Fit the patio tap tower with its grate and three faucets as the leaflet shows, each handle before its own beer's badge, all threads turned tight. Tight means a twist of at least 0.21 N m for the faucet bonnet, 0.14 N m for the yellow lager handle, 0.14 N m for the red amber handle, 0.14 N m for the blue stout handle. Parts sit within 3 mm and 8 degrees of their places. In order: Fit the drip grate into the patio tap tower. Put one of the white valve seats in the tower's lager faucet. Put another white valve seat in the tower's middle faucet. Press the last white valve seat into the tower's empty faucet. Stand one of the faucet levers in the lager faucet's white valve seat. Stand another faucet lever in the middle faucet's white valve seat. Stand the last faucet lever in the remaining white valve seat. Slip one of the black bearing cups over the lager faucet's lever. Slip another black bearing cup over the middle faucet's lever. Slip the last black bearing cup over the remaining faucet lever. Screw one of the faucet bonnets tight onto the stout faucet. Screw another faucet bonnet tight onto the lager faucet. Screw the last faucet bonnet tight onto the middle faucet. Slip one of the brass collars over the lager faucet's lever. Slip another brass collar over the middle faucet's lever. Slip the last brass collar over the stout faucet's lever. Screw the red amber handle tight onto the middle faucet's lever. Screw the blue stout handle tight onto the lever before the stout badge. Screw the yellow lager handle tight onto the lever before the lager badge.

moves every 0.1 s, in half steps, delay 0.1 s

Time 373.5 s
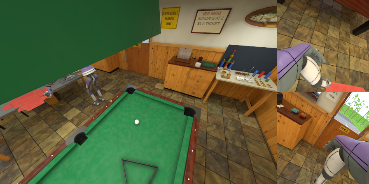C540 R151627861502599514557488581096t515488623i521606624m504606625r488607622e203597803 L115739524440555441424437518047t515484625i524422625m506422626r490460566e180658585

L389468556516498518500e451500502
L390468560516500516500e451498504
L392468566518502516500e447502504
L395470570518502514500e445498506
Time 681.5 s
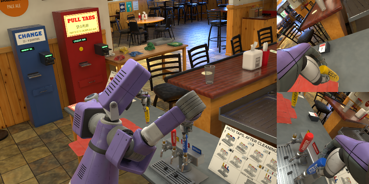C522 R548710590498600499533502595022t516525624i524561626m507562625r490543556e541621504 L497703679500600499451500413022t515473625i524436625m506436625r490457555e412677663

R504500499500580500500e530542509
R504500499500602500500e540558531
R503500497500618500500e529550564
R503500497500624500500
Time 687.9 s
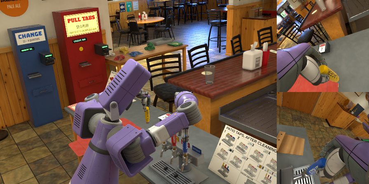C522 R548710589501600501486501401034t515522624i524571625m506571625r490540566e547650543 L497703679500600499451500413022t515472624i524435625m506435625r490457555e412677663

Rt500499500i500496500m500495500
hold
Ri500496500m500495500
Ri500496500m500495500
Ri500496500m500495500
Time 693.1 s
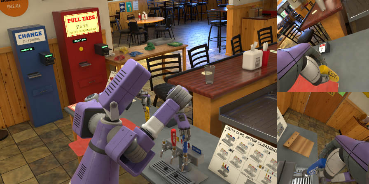C522 R548710589500600502517501402027t515521624i524563625m506564626r490543556e535631547 L497703679500600499451500413022t515473624i524435625m506435625r490457555e412677663

Rt500498500i500508500m500506500r500499505
Rt500501500i500506500r500497506
Rt500503500r500498507
R500500500500494500500t500503500r500499505
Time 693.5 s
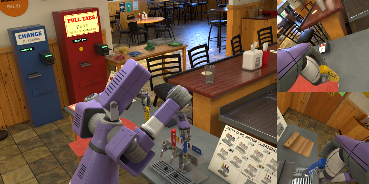C522 R548710589500600501517501402035t515520624i524571625m506570626r490541561e535631547 L497703679500600499451500413022t515473624i524435625m506435625r490457555e412677663

R500500500500456500500e507494483
R502500499500414500500r500500502e518492465
R502500499500390500500t500501500e529496448
R503498501502388499500
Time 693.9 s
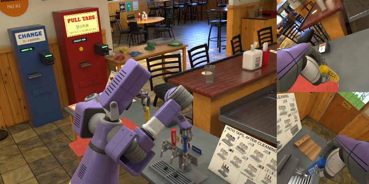C522 R548710589499600501554501416034t515522624i524571625m506571626r490540566e537630544 L497703679500600499451500413022t515473624i524435625m506435625r490457555e412677663

R503500503502390499500
R503498503502386499500t500502500
R501500502500386500500e525492416
R501500502500388500500e538518403
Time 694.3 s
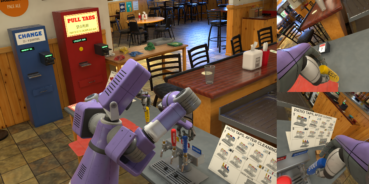C522 R548710589498600501598502481034t515522624i524571625m506571626r490540566e542628531 L497703679500600499451500413022t515473624i524435625m506435625r490457555e412677663

R501500502500388500500
R502502499503388501500
R500500500503388501500e521534392
R500502500501388502500
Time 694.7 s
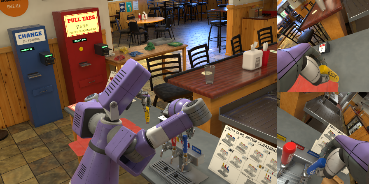C522 R548710590498600500582502557033t515522624i524571625m506571626r490540566e549633511 L497703679500600499451500413022t515473624i524435625m506435625r490457555e412677663

R501500502500400500500
R501500502503410501500e504522454
R501500502503416501500e508532468
R501500502503422501500t499500500e519560481
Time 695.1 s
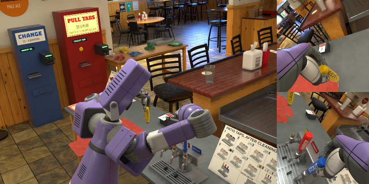C522 R548710590499600498534502594033t515523624i524571625m506571626r490540566e551639497 L497703679500600499451500413022t515473624i524435625m506435625r490457555e412677663

R501502502501424502500e525586487
R502502499501424502500e523584507
R500502500499424503500
R498498501501436502500
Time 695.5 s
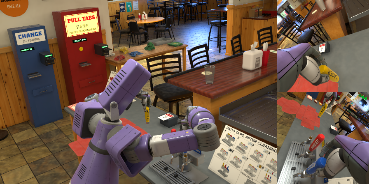C522 R548710590500600499473501596033t515523624i524571625m506571626r490540566e555653494 L497703679500600499451500413022t515473624i524435625m506435625r490457555e412677663

R498500501501464502500t501500500
hold
hold
R500500500500500500500
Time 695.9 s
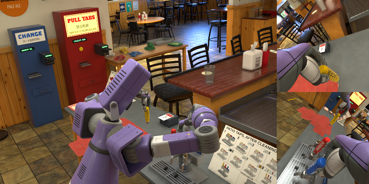C522 R547710590500600499452501588033t515522624i524571625m506571626r490540566e557658498 L497703679500600499451500413022t515473624i524435625m506435625r490457555e412677663

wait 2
Rt500505500i500496500m500495500
Ri500495500
Rt499500500i500495500m500494500
Rt500499500i500495500m500494500
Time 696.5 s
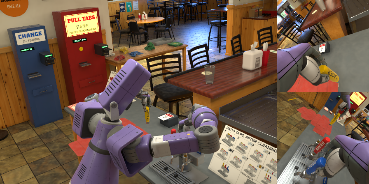C522 R547710590500600499452501588027t515524625i524567625m506566626r490540566e557658498 L497703679500600499451500413022t515473624i524435625m506435625r490457555e412677663

Ri500495500m500494500
Ri500495500m500494500
Rt500507499i499498500m500498499
R501502497500506500500t501518496i499495498m500494497r500500498
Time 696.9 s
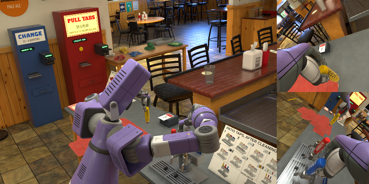C522 R547710590500600499452501588025t515522625i524563626m506561626r490540566e557658498 L497703679500600499451500413022t515473624i524435625m506435625r490457555e412677663

R502502499498536501500t502526492i498491496m500490494r500500497e494480483
R502502499498568501500t503527491i498488495m500488494r500500497e487454475
R502500499500584500500t503527492i498487496m499486494r500500497
R502500499502586499500t503526492r500500497
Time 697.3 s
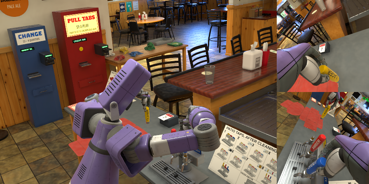C522 R548710590499600498480502598022t515526624i524563625m506562625r490540563e555654495 L497703679500600499451500413022t515473624i524435625m506435625r490457555e412677663

R502500499500586500500r500500497e494476500
R502500499500588500500m500487494r500501497 Lt502480494i498511496m500512495
R502500499500596500500
R502500499500600500500r500501497
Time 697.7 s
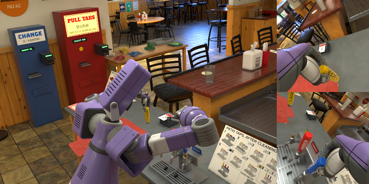C522 R548710590498600499540502592022t515526624i524563625m506561625r490541559e554647494 L497703679500600499451500413022t515473624i524436625m506436625r490457555e413678663

R502502499500612500500
R502502499500616500500e493470599
R502500499500622500500r500501499
R502500499498622501500e481484616
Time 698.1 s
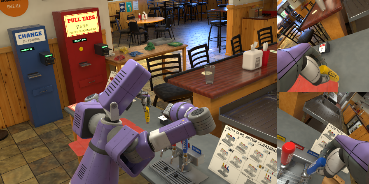C522 R548710589498600501593502537022t515525624i524562625m506561625r490541557e553642508 L497703679500600500451500413023t515473624i523436625m506436625r490457555e413678663

R501502497497622499500
R499500498497622499500t506527491r500501499e474498599
R499500496498606501500t510528491i498490496e467482580
R499500496498588501500e467476561
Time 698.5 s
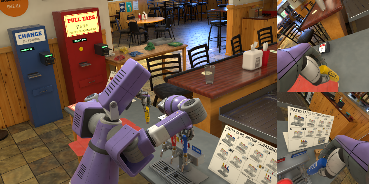C522 R548710589499600502594502465021t508525624i524560625m506562626r490543556e549641529 L497703679500600499451500413023t515473624i523436625m506436625r490457555e412677663

R499500496498552501500t515527491m499485493
Rt517527492m499486494
Rt519527492
hold
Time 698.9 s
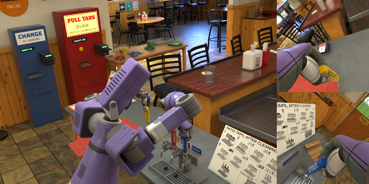C522 R548710589500600502573501431019t506526623i525560625m506561625r490543555e545638537 L497703679500600499451500413023t515473624i523436625m506436625r490457555e412677663

Rt520524493i497491497m500489495
R500500500500504500500t518519495i497493497m500491496
Rt515515497i497493498m500493497
R503500503t512512497i498494498m499495498
R503500503500494500500t511510499i498495499m500496499
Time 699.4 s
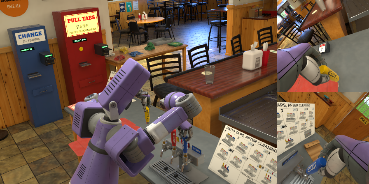C522 R548710588500600502572501431020t509526624i524562625m506560625r490543555e545638537 L497703679500600499451500413023t515473624i523436625m506436625r490457555e412677662

R506500504500464500500t510509499i499496499m500497499
R506500504501432502500t510508499m500498499r500500501e509488463
R504500505503420501500t508508499i500496499r500499502
R504500505502432499500t506508499m500499500
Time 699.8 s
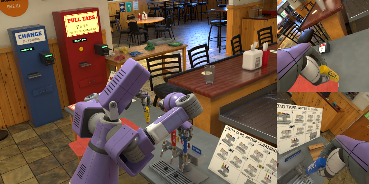C522 R548710588499600501586501449022t512524625i523563625m506559625r490543555e546637534 L497703679500600499451500413023t515473624i523436625m506436625r490457555e412677663

R502500508502460499500t504508498i500496499m501500500r500499502
R502500506500482500500t502508498
R502500506r500500502
Rt500507499
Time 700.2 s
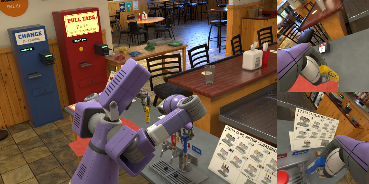C522 R548710588499600501598502478023t517524625i524564625m506560625r490542558e548636527 L497703679500600500451500413023t515473624i523436625m506436625r490457555e412677663

Rt500506499i499497499r500500501
Rt501502500i500499500r500500499
Rt501500500i500501500m499500500
Rt501499500i500502500m500501500
R501498504t501499500i500503500m500502500
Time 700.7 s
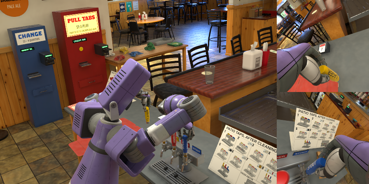C522 R548710589499600501598501479026t516522625i524564625m506561625r490542558e548636527 L497703679500600499451500413023t515473624i523436625m506436625r490457555e412677663

R499482503t501498500i500503500m500503500
R498466501t501495500i500507500m500507500r500499501
R500454500t500491500i500511500m500515500r500499504e488472489
R500456500t499495500m500513500r500499505
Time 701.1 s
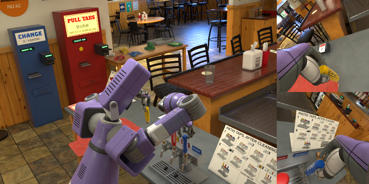C522 R548706589499600501598502479035t517518625i524570625m506567625r490541559e547634526 L497703679500600499451500413023t515473624i523436625m506436625r490457555e412677663

R500472500t499499500m500508500r500499505
R500490500t499502500r500499504
hold
R500500500
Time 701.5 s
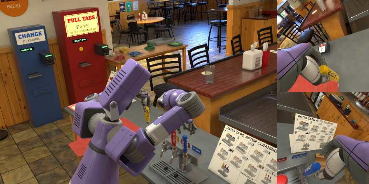C522 R548701589499600501598502479047t516515625i524577625m506577625r490540565e546631525 L497703679500600499451500413023t515473624i523436625m506436625r490457555e412677663

R501496497 L501498497500498500500
R508478487499496498500 L507488483500490500500
R518454473501490496500 L515476463500476500500t502478493i499510497
R534430449499482492500 L531472435498458501500e584488506
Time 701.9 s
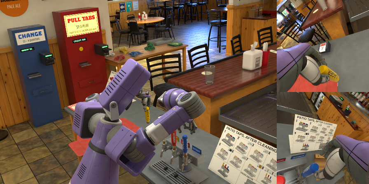C522 R549698588499600501598501481047t515516625i524577625m506577625r490540566e546630523 L498702677500600499455499411023t515473624i523436625m506436625r490457555e414677663

R545420433499476490500 L541476413499444503500e611464504
R545424433499476492500 L542480410499444503500e602424498
R539432439499478492500 L536484419499448503500e587394488
R534436444499478492500 L533486426498448501500e582380473
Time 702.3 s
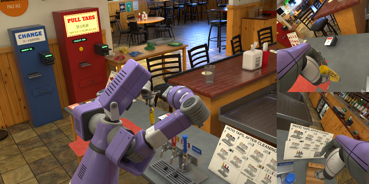C522 R557684577505600501600495494047t515516625i524577625m506577625r490540566e545627504 L505698663500600498485498401022t515473624i524436625m507436625r490457555e432670663

R541428438501476489500e499530401 L536492417498442501500e595384456
R552418426501472489500e504554396 L542492404498434501500e610396438
R559418416501470489500e500568397 L546498396499432503500e615420426
R560414413503470489500e490564406 L545498401500436500500e603444424
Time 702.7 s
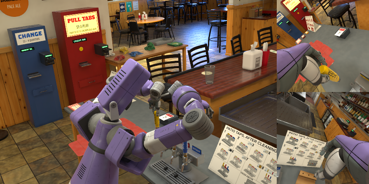C522 R567667562512599503598488514047t515516625i524577625m506577625r490540566e545632484 L513696643501600497531497405022t515473624i524436625m507436625r490457555e451648655

R554416415504470488500e486562420 L533510426498450501500e576466437
R554410415504470488500e484554434 L520514451497466499500e548478455
R556414414504468488500e482544445 L510512478497482499500e523488480
R557418416504468488500
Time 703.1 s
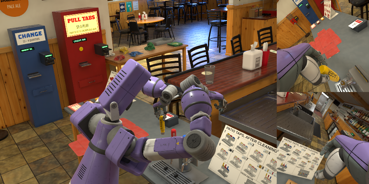C522 R579649544518598510592479534047t515516625i524577625m506577625r490540566e542645467 L519698629502600497560497420022t515473624i524436625m507436625r490457555e468639642

R557418416504468488500 L500500500
R559418411504468488500
R558422414507470489500
R555430417507470489500
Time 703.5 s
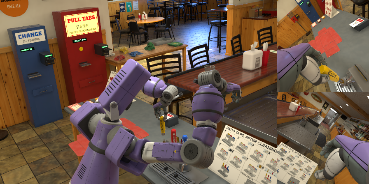C522 R591633527523596518580471553047t515516625i524577625m506577625r490540566e539649460 L519698629502600497560496420022t515473624i524436625m507436625r490457555e468638642

R546446430505474490500
R534468449504482492500
R519488475503492495500
R508496491
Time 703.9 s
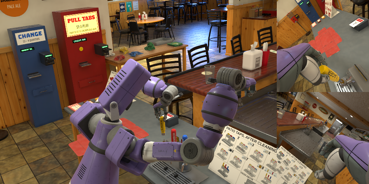C522 R600623514524593526568465564047t515516625i524577625m506577625r490540566e539647461 L519698629502600497560496420022t515473624i524436625m507436625r490457555e468638642

hold
R500500500500500500500
hold
hold
L502516499503500501500e506498494
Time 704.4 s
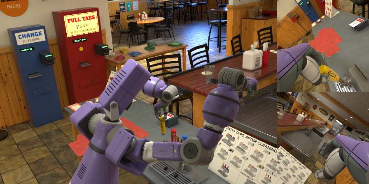C522 R600623514524593527568464564047t515516625i524577625m506577625r490540566e539647461 L519698629502600497560496420022t515473624i524436625m507436625r490457555e468638642

L504532499e508490487
L505540496e513490483
L503536497501500502500e515492482
L502526499e510492486
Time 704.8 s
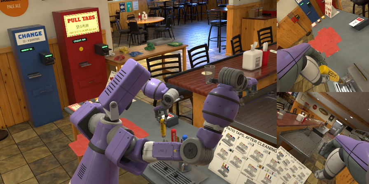C522 R600623514524593527568464564047t515516625i524577625m506577625r490540566e539647461 L520703628501600498560498420022t515473624i524436625m507436625r490457555e470637639

R498498501 L500518500e508490487
L500514500e504494492
L500514500e504494492
hold
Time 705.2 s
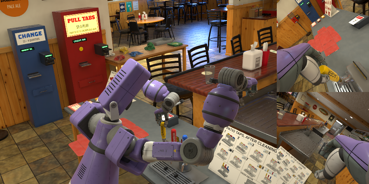C522 R600623514524593527568464564047t515516625i524577625m506577625r490540566e539647461 L520708628500600498560498420022t515473624i524436625m507436625r490457555e472636637

hold
hold
hold
L501504502500548500500t503477493
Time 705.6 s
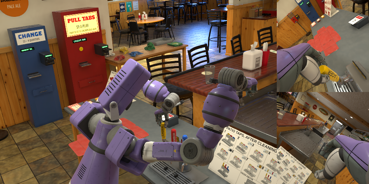C522 R600623514524593527568464564047t515516625i524577625m506577625r490540566e539647461 L520709628501600498560498420022t516473624i524436625m507436625r490457555e472635637

L501504502500596500500t503476492m499512495
L501504502500622500500i498510497e438482537
L501504502500626500500
L503504501500628500500e412498552
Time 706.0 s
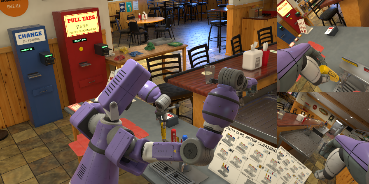C522 R600623514524593527568464564047t515516625i524577625m506577625r490540566e539647461 L520709628499600498502498400022t517473624i524436625m506436625r490457555e465633641

L502504499500626500500
L502504499499626498500e395526558
L502504499499624498500
L502504499499612498500e413532537
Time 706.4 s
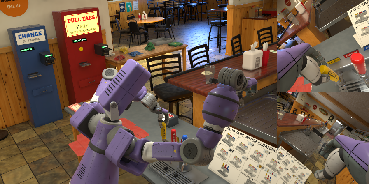C522 R600623514525593527568464564047t515516625i524577625m506577625r490540566e539647461 L521709628498600499424498435022t517473624i524436625m506436625r490457555e446634652

L502504499500604500500
L502504499499598498500t500476492i498511497
L501504497499590498500
L501504497499586498500e485562524
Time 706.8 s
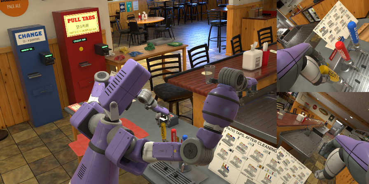C522 R600623514524593527568464564047t515516625i524577625m506577625r490540566e539647461 L521709628498600501400498500022t516473624i524436625m506436624r490457555e432640658

L503504497500586500500e500586525
L502504499498592501500e518594522
L500504500498596501500
L499504498498604501500
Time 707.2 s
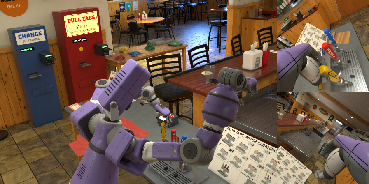C522 R600623514525593527568464564047t515516625i524577625m506577625r490540566e539648461 L521709628499600502418498557022t516474624i523436625m506437624r490457555e431655662

L499504498500616500500
L499504498498624501500e598526478
L499504498498624501500e603512468
L499504498498624501500
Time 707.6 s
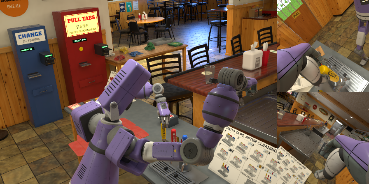C522 R600623514525593527568464564047t515516625i524577625m506577625r490540566e539647461 L520709628500600502485498599022t516473624i523436625m506437624r490457555e445662660

L499504498500624500500e600502452
L499504498500626500500e594492446
L499504498501624502500e580464442
L499504498501626502500e565440441
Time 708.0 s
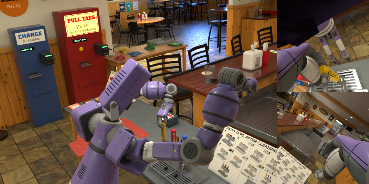C522 R600623514525593527568464564047t515516625i524577625m506577625r490540566e539647461 L520709628502600500566498575022t516474624i523436625m506437624r490457555e465662652

L499504498503624501500e548434446
L498504501500610500500e527448462
L498504501501592502500
L500504500501560502500t499475492m500510496
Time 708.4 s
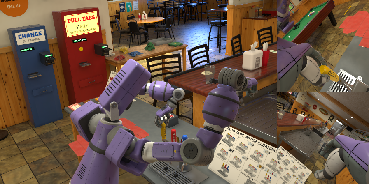C522 R600623514524593527568464564047t515516625i524577625m506577625r490540566e539648461 L520709628502600499600498505022t516474624i523436625m506437624r490457555e475651641

hold
hold
hold
Lt499485496i499506498m500507497
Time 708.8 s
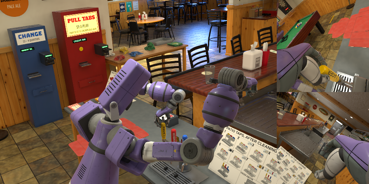C522 R600623514524593527568464564047t515516625i524577625m506577625r490540566e539647461 L520709628501600499599498487022t516473624i523436625m506437625r490457555e476649640

Lt500497500i500501500m500501500
Lt500501500i500499500m500499500
Lt500501500i500499500m500499500
Lt500501500i500498500m500498500
Lt500502500i500497500m500497500
Lt500503500i500496500m500496500
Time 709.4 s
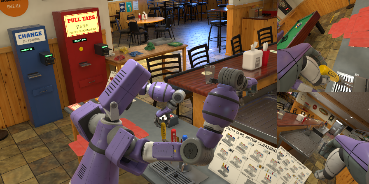C522 R600623514524593527568464564047t515516625i524577625m506577625r490540566e539647461 L520709628501600499599499487027t516476625i524434625m506434625r490457555e476649640

Li500498500
Lt500501500i500498500m500498500r500502504
Lm500498500r500503506
L500500500500482500500t499499499r500503507
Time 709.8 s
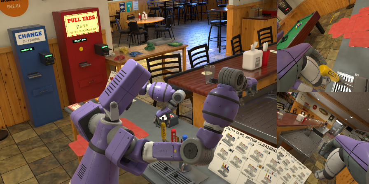C522 R600623514525593527568464564047t515516625i524577625m506577625r490540566e539647461 L520709628501600499599499486033t516478625i524430625m506431625r490458557e476649640

L500500500500438500500r500501506e494504506
L500500500500398500500t499499500r500500504
L500500500500378500500r500500503e470512531
L500502500500378500500
